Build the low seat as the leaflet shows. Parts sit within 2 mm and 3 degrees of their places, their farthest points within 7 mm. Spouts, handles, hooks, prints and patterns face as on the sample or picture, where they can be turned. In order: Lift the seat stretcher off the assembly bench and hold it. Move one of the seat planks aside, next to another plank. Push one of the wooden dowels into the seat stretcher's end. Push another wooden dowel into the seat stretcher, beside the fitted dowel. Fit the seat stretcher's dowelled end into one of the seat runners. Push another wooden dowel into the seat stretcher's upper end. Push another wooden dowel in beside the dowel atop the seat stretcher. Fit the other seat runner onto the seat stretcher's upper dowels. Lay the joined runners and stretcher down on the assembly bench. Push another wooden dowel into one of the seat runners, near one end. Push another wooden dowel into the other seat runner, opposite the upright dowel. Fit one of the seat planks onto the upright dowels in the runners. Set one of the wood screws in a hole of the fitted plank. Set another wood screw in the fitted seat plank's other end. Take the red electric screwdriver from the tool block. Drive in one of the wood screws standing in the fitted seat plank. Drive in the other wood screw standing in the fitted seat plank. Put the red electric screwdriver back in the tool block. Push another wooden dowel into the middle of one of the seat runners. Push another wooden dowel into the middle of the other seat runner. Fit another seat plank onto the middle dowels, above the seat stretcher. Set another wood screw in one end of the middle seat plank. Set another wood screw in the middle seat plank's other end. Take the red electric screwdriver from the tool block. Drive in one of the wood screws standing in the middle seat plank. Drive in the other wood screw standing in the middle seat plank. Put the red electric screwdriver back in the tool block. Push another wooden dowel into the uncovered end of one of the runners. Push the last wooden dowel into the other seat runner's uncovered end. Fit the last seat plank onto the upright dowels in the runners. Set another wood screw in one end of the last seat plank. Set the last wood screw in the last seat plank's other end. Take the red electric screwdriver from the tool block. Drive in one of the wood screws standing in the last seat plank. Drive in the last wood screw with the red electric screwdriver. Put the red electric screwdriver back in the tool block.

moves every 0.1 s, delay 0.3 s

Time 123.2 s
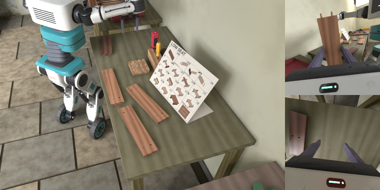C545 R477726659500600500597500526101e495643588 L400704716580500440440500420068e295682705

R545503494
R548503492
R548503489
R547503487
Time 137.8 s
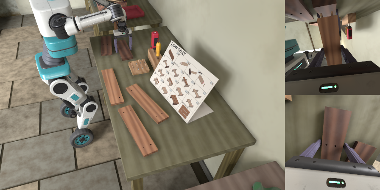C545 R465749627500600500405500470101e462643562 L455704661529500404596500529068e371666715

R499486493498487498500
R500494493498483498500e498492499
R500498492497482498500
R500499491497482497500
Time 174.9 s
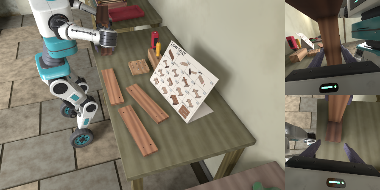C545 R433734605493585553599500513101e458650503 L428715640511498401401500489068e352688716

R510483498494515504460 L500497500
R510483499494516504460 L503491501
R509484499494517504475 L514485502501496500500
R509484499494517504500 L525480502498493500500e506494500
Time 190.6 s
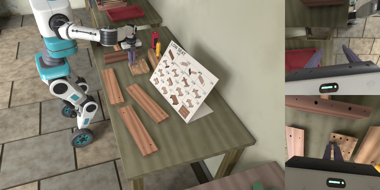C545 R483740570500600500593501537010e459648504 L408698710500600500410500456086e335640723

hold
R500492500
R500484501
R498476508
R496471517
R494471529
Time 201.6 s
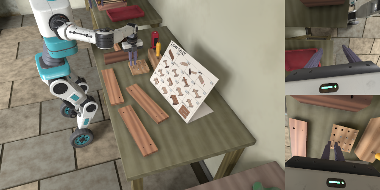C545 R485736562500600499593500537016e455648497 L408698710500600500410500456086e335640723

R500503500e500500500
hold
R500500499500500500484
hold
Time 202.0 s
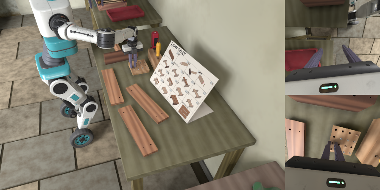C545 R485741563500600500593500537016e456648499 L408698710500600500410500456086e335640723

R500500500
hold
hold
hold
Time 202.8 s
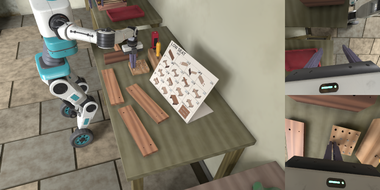C545 R485740563500600500593500537006e455648498 L408698710500600500410500456086e335640723

R495475529
R494478539
R493480543
R493480544e512487537
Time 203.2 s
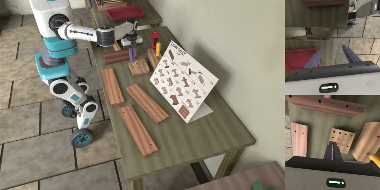C545 R484730568500600500593500537006e456645499 L408698710500600500410500456086e335640723

R493481541e509486535
R493484537
R495491531
R496497524
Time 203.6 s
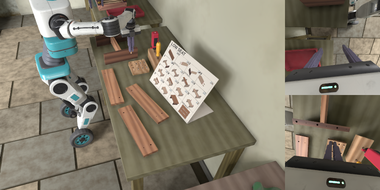C545 R481721587500600500593500537006e461640514 L408698710500600500410500456086e335640723

R498500514
hold
hold
hold
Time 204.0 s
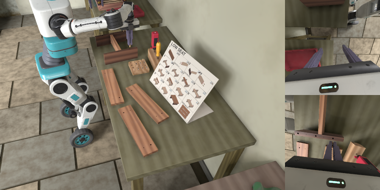C545 R479718599500600500593500537006e464637526 L408698710500600500410500456086e335639723

hold
R499508502
R497515505
R498514504
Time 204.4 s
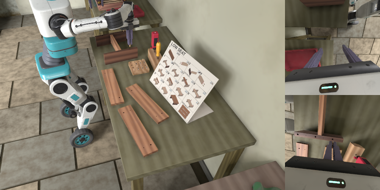C545 R479718600500600500593500537006e464637527 L408698710500600500410500456086e335640723

R500509502
R500507500
R500506500
R500504500
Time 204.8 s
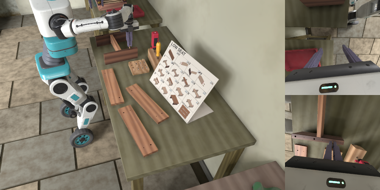C545 R478723601500600500593500537006e465639529 L408698710500600500410500456086e335640723

hold
hold
hold
R500505500
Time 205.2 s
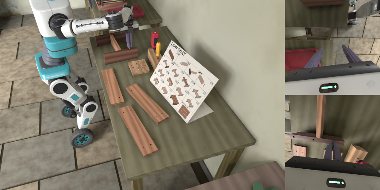C545 R478724601500600500593499537006e465640529 L408698710500600500410500456086e335639723

R500510500
R500512500
R500514500
R500516500
R500516500
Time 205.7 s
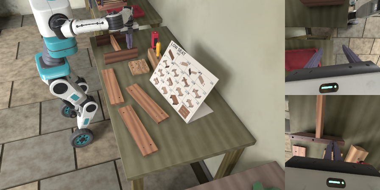C545 R478726601501600501593499537006e465641529 L408698710500600500410500456086e335639723

R500513500
R500513500
hold
hold
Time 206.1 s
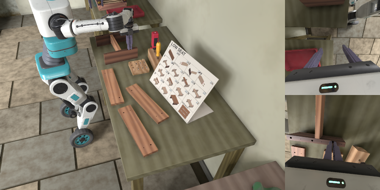C545 R478728601501600501593499537006e465642529 L408698709500600500410500456086e335639723

R500507500
R500502500500500501510
R500500500
Re499495502
hold
R500498501
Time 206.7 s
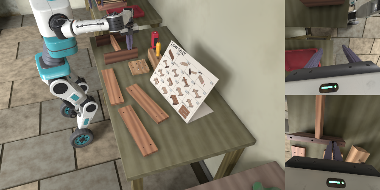C545 R478728601500600500593500537006e465642529 L408698710500600500410500456086e335640723

R500491500
R501483497
R504484485
R507490471500499500540
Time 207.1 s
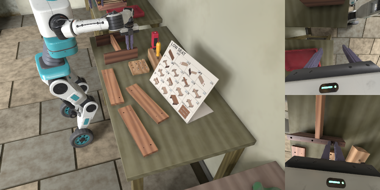C545 R478728601500600500593500537016e465641530 L408698710500600500410500456086e335640723

R511497459500498500540
R513503452499497500540
R513506450499497500540
R513506450500497501540
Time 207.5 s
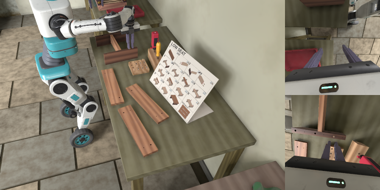C545 R481722592500600501593499538016e463639522 L408698710500600500410500456086e335640723

R513506450500498500540e483507463
R513506450499498500530e482507466
R513505450499497500500e481507469
R513506450499497500500
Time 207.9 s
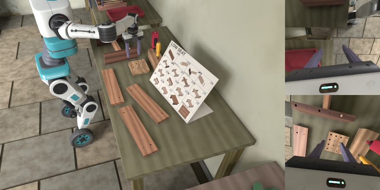C545 R486724570500600501591500542077e458643504 L408698710500600500410500456086e335640723

R514505450499498500500
R514505451499498500500
R513506451500497500500
R513506450500497500500
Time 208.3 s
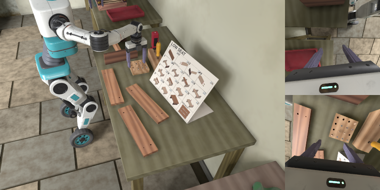C545 R492727548500600500589500545097e449646490 L408698710500600500410500456086e335640723

R513505450499498500500
R513505451499498500500
R513506450499497500500
R513506450499497499500
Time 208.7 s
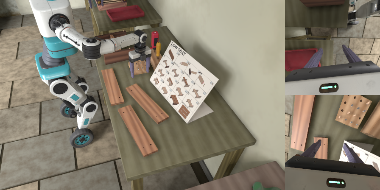C545 R498729526499600501587500549097e441651480 L408698710500600500410500456086e335640723

R514505450499498499500
R514505450500498500500
R513506451500497500500
R512505453499497499500
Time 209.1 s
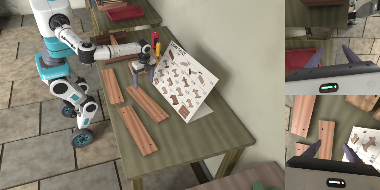C545 R504731504500600500585500552097e435654476 L408698710500600500410500456086e335640723

R510503464499498499500
R507502478e505496504
R504501490
hold
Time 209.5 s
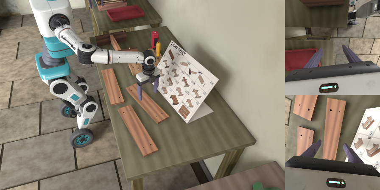C545 R509733485500600501583500555097e435655476 L408698710500600500410500456086e335640723

hold
hold
hold
R500508500
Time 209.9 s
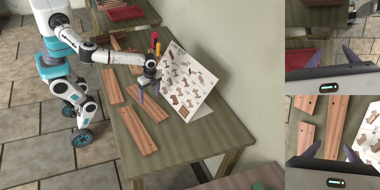C545 R510734479500600500583500556097e436654477 L408698710500600500410500456086e335639723

R501517500500499500500
R501525500
R501528500
R500526500
R500521499
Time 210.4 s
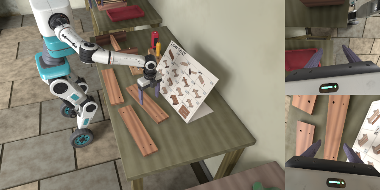C545 R511738479500600500583500556097e437654477 L408698710500600500410500456086e335639723

R500512500
hold
hold
R500499500500500500469
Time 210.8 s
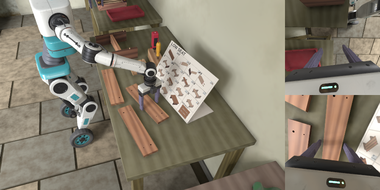C545 R511748479500600500583500556097e440656480 L408698710500600500410500456086e335639723

hold
hold
hold
hold
hold
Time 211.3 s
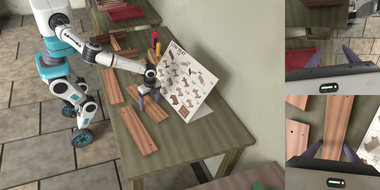C545 R511749479500600500582500557097e440656480 L408698710500600500410500456086e335639723

hold
hold
R500491500 L503499496497500499511
R499481502 L506497491493500497500
R495474512503500502500 L508495486488500494500
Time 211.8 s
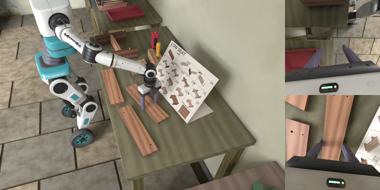C545 R511749479500600500582500557079e440656480 L408698710500600500410500456086e335639723

R490471524507501504500 L509494483484501493500
R484474537510502505500 L511493481483501493500
R481478546512502506500 L512492480483501492500
R479480549513501507500 L512491480483501492500
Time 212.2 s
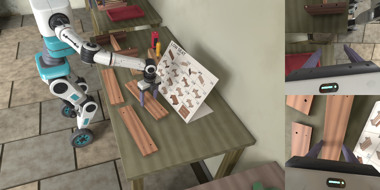C545 R509741483498600503583500556079e438655478 L411696705506599487410499456097e334640723

R479480550514501508500 L511491481483500492500
R479481549514502508500 L511491481483500492500
R479480549514502508500 L511491481483501492500
R479480549514501507500 L511491482483501493500
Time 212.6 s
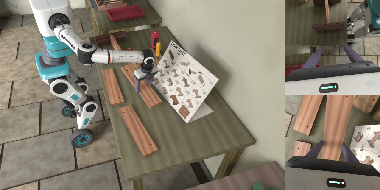C545 R501732502490597520584498554079e435654476 L416693696516591462409498458097e331643723

R479479549514501507500 L511490482483500493500
R479479549513502507500 L511490482483500492500
R480479549514502507500 L510490482483501492500
R480479549514501507500 L510489482483501492500
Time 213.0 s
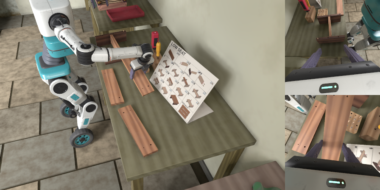C545 R493724521481591537586496552079e434654475 L421689689524578442409498459097e330647724

R481478549514501507500 L510489482483501492500
R480478548514502508500 L510489483483501493500
R480478548514502508500 L510489483483501493500e505506500
R480478548514502507500 L510489483483500492500e505505500
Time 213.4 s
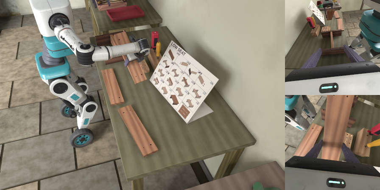C545 R483714545473578557587495548079e434655475 L426684680532554423408499461097e329650724

R481478548514502507500 L510488484483500492500
R481477547514502507500 L509488484483501493500
R481477547513501507500 L509490483484501493500
R481478547513502507500 L510491480486500493500
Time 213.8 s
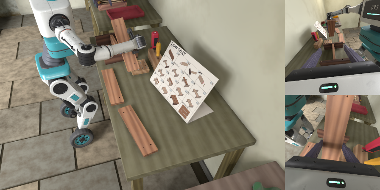C545 R474705566467562572589496545079e435656475 L430679672536529411407499462097e331653724

R481478547514502507500e511490509 L511492476488500495500e505506501
R482479547514502507500e513490511 L514495469e515506500
R482480547513502506500e515497514 L516498463498500499500e519505499
R481484547513502507500e516504515 L516500460e519502499
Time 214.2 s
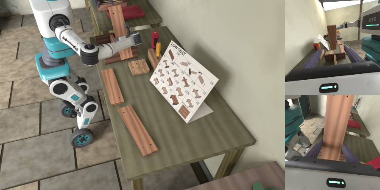C545 R466696587463543583591497542079e438657478 L435675664537504407407500463097e335658724

R481485548514502507500e519507519 L515499462e520501498
R481488548514502507500e520512523 L511500471
R482489546514502506500e520516525 L507500482
R487492535511502505500e515514520 L503500492
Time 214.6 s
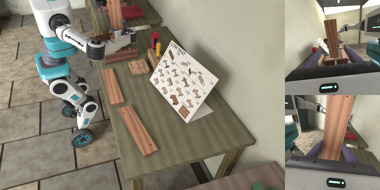C545 R457688608462521590592499539079e444655483 L442674648537500407407500463097e343660724

R492495522506502503500e509511514
R496497510503501501500
hold
hold
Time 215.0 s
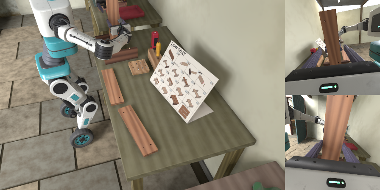C545 R451683625463502593593500537079e452660493 L444674641537500407407500463097e348660723

hold
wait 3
L502500494
L505500486500501500500
L508500478
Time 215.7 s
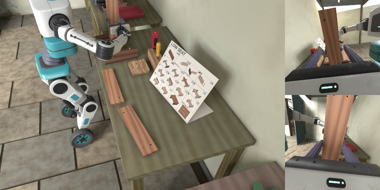C545 R450683626464500593593500536079e453662494 L444674641537500407407500463097e348660723

L510499475
L509499477
L507500482
L506500485
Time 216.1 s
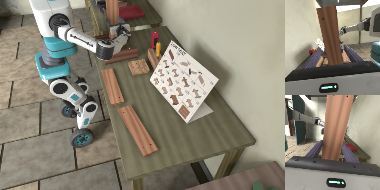C545 R450683626464500593593500536079e453662494 L447674634536500407407500464097e352661723

L505500487
L502500492
hold
hold
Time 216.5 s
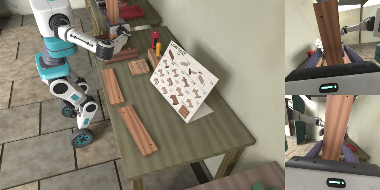C545 R450683626464500593593500536079e453662494 L450674626536500407407500464097e358662721

L500500501500500500469
hold
hold
hold
hold
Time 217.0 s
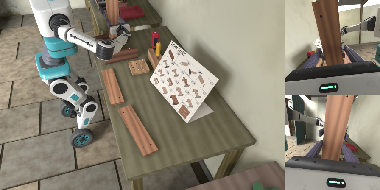C545 R450683626464500593593500536079e453662494 L451674625536500407407500464097e359662721

hold
hold
hold
R500500500500500500517
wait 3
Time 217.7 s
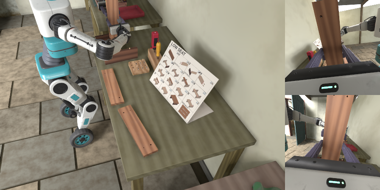C545 R450683626464500593593500536079e453662494 L451674625536500407407500464080e359662721

R502500494
R506500484
R509501475498500499500
R510502470494500498500
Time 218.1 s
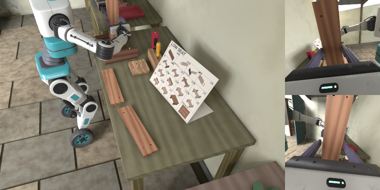C545 R450683626464500593593500536096e453662494 L450674625536501407407500464080e359662721

R508502471490499496500 L501501500501500501500
R505502476486499494500 L503504500505500502500
R503503480483499492500 L504507500510500504500
R502503481482499492500 L505510500514500505500
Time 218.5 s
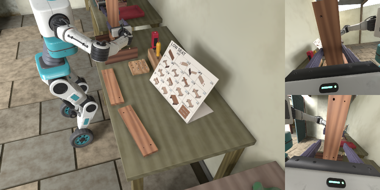C545 R454683615464507593593500536096e448659488 L451674625536501407407500464080e359662721

R503503481483499493500 L507512500516500506500e513465494
R503503480483499493500 L507513500517500507500e514461491
R503504479482499492500e496487498 L507513501517500507500e513461489
R503503479482499492500 L507513502517500506500
